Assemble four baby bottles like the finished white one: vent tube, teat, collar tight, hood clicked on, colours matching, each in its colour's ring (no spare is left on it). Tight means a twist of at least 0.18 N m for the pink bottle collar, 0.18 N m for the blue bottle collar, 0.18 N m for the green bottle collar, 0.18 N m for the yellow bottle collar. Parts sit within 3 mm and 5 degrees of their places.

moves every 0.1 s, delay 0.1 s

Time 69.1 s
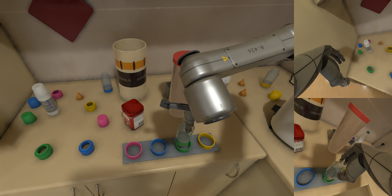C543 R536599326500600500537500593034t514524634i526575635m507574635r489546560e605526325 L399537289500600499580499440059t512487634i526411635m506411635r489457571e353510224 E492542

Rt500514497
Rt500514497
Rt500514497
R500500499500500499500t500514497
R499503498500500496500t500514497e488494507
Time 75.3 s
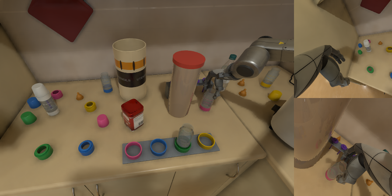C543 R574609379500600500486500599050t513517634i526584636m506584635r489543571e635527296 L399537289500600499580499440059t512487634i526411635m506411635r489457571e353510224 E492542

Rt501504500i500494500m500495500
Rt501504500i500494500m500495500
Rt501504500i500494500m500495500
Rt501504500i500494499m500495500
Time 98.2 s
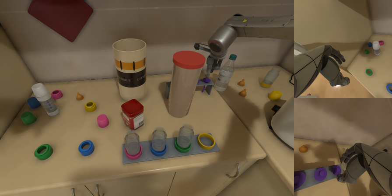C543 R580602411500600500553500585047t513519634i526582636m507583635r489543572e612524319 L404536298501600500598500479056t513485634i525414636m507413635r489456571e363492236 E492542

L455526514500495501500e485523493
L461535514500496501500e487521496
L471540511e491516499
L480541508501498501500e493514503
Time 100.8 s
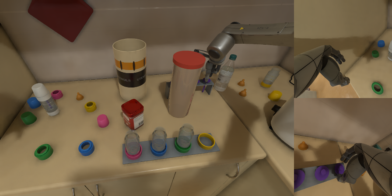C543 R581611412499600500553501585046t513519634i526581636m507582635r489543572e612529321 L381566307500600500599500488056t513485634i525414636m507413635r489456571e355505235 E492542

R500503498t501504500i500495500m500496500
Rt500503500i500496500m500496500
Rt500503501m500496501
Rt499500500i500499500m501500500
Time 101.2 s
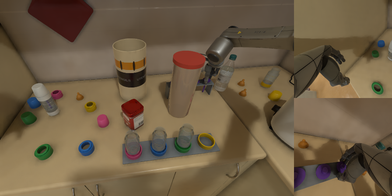C543 R581613412500600500553500585037t514523634i526576636m506577635r489543572e612529321 L381566307500600500599500488056t513485634i525414636m507413635r489456571e355505235 E492542

Rt500504499i500497499m500499499r500500498
Rt500506499r500500497
Rt501508499i499495499m500497499r500500497
Rt500507499r500500497
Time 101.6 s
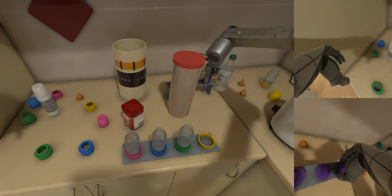C543 R581613412499600500553500585035t514524634i526575635m507576635r489543569e612529321 L381566307500600500599500488056t513485634i525414636m507413635r489456571e355505235 E492542

R500499499t500507499r500500497
Rt500507499r500500497
Rt500507499r500500497
hold
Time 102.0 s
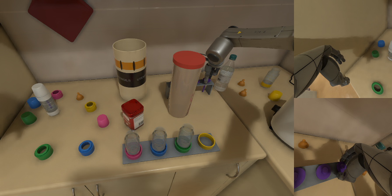C543 R581613412499600500553500585035t514524634i525575635m507576635r489543566e612529321 L381566307500600500599500488056t513485634i525414636m507413635r489456571e355505235 E492542

R500498499t500507499r500501497
R500491499
R501481499
R501470498t500507499r500502499
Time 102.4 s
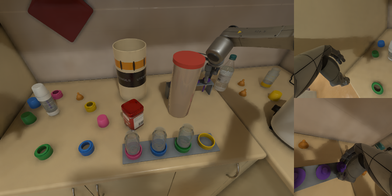C543 R581610412499600500553500585035t514524634i525575635m507576635r489544563e612528320 L381566307500600500599500488056t513485634i525414636m507413635r489456571e355505234 E492542

R500463498
R500458499
R500459498
R499464494500502500500t500507499
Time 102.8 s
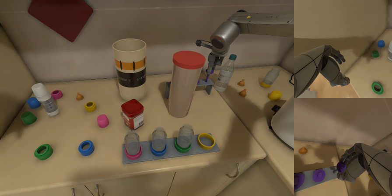C543 R581594412499600500553500585035t514524634i525575635m507576635r489546562e614521317 L381566307500600500599500488056t513485634i525414636m507413635r489456571e355505235 E492542

R499469488500504500500t500507499
R498471478500507499500t500507499
R496470467499509499500t500507499
R494470460499511500500t500507499
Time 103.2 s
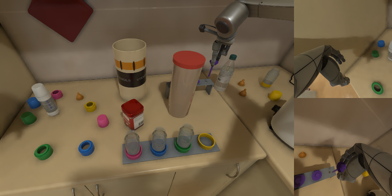C543 R580580405500600501559499580035t514524634i525575635m507576635r489546562e616514311 L381566307500600500599500488056t513485634i525414636m507413635r489456571e355505234 E492542

R492471456499512500500t500507499
R490473455499512500500t500507499
R488475454499512500500t500507499e500483489
R486478454499513500500t500507499e497483491
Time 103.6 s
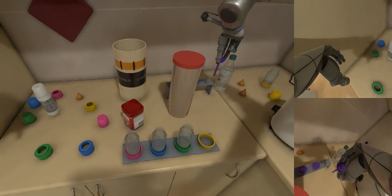C543 R576568386499600501573499569035t514524634i525575635m507576635r489546562e619507304 L381566307500600500599500488056t513485634i525414636m507413635r489456571e355505235 E492542

R485479454498515500500t500507499
R483481453498516500500t500507498
R480484454498516500500t500507498i500496499
R476487455498517499500t500507499e481477502
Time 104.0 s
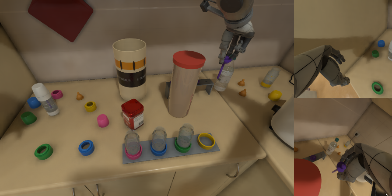C543 R569559366499600502586500551035t514524634i525575635m507576635r489546562e618501302 L381566307500600500599500488056t513485634i525414636m507413635r489456571e355505235 E492542

R473490455498519499500t499507499e472468501
R470494456498520500500t499507499e466465501
R468499458498520500500t499507499m500498500e462467502
R466505461499521500500t499507499e461476509
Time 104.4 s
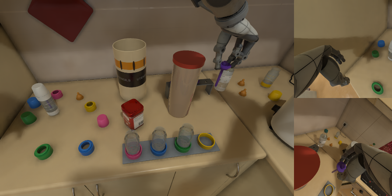C543 R557556347500600501597500525035t514524634i526575635m507576635r489546562e605487301 L381566307500600500599500488056t513485634i525414636m507413635r489456571e355505235 E492542

R465512464499521500500t499507499e463488516
R466519467498520500500t499507499e464495520
R469526470498519501500t499507499e465501522
R475532476499516501500t500507498e470506522
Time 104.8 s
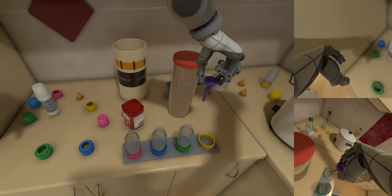C543 R542562332501600501600499495035t514524634i526575635m507576635r489546562e589483308 L381566307500600500599500488056t513485634i525414636m507413635r489456571e355505235 E492542

R483538482499512501500t500507498e475512523
R491543490499507501500t499507498e482517523
R498546496t499507499e487523523
R501544498t499507499e493528524
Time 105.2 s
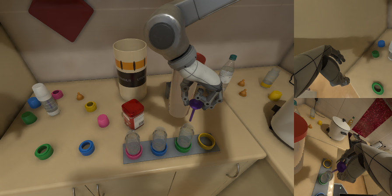C543 R536580326501600501598499480035t514524634i526575635m507576635r489546562e580490318 L381566307500600500599500488056t513485634i525414636m507413635r489456571e356505235 E492542

R501538499t499507499
R501529499t499507499
R501521498t499507499m500497499
R501513498t499507499
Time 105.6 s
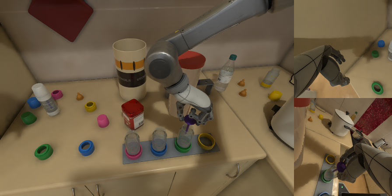C543 R535595326500600500598500480035t514524634i526575635m507576635r489546562e577498325 L381567307500600500599500488056t513485634i525414636m507413635r489456571e355505235 E492542

R501508498t499507499
R502504499t500507499 L502499499
Rt500507499
Rt500507499
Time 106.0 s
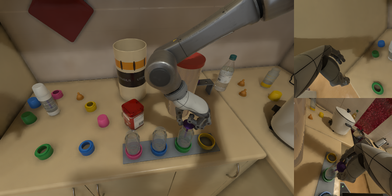C543 R535599326500600500598500480035t514524634i526575635m507576635r489546562e577500326 L381567307500600500599500488056t513485634i525414636m507413635r489456571e355505235 E492542

Rt500507499
Rt500507499
Rt500507499
R501499499t500507499
Rt500507499
Rt500507499
R502500499t500507499
Rt500507499
Rt500507499
Rt500507499
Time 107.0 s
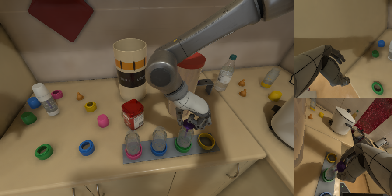C543 R536599326500600500598500480035t514524634i526575635m507576635r489546562e577500326 L381567307500600500599500488056t513485634i525414636m507413635r489456571e355505235 E492542

Rt500507499
R501502500t500507499
R501508500t500507499
R501511500t500507499
R501510500t500507499
R501506499t500507499
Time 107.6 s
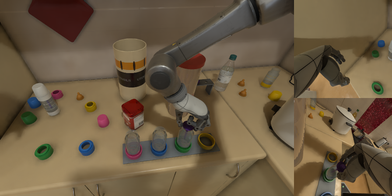C543 R536602326500600500598500480035t514524634i526575635m507576635r489546562e576503328 L381567307500600500599500488056t513485634i525414636m507413635r489456571e355505235 E492542

Rt500507499
Rt500507499m500498500
Rt500507499
Rt500507499
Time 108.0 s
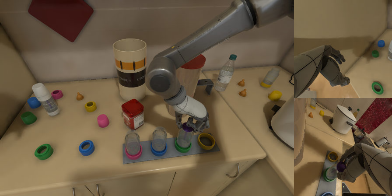C543 R536603326500600500598500480035t514524634i526575635m507576635r489546562e576503328 L381567307500600500599500488056t513485634i525414636m507413635r489456571e355505235 E492542

Rt500503500i500498500m500499500
R501498499t500499500i500499500m500499500
R501497499i500501500m500501500
Rt500499500
